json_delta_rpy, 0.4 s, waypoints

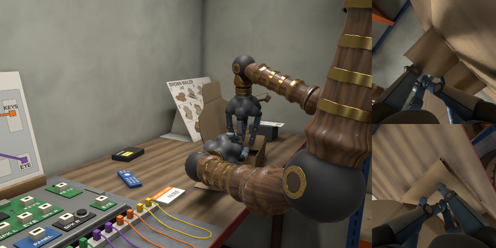R 712 -196 76, 9 -16 -98, -48 86 -19, 0, tips 0 27 161, 29 -6 189, -1 37 191, -34 -8 189. L 634 -64 76, 40 -91 -11, -5 10 -99, 0, tips 0 -28 161, 33 -1 190, -1 -36 190, -32 1 189. Base. Camera -69 725 401, 76 -62 -22, -63 -78 1

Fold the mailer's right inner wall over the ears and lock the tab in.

{"right": {"position": {"x": -0.2, "y": 0.7, "z": 14.1}, "rotation": {"roll": -0.6, "pitch": 0.1, "yaw": -0.2}, "thumb": {"thumb_x": 0.0, "thumb_y": 1.8, "thumb_z": -1.2}, "index": {"index_x": 2.6, "index_y": 11.3, "index_z": 0.5}, "middle": {"middle_x": 0.0, "middle_y": -4.5, "middle_z": -1.0}, "ring": {"ring_x": 1.3, "ring_y": -1.1, "ring_z": -0.1}}, "left": {"position": {"x": -1.5, "y": 1.2, "z": -4.0}, "rotation": {"roll": -1.0, "pitch": -0.9, "yaw": 0.1}, "thumb": {"thumb_x": 0.0, "thumb_y": -2.5, "thumb_z": -1.7}, "index": {"index_x": 2.7, "index_y": 13.1, "index_z": -0.1}, "middle": {"middle_x": 0.0, "middle_y": 2.1, "middle_z": -0.3}, "ring": {"ring_x": -6.6, "ring_y": 7.2, "ring_z": 1.7}}}
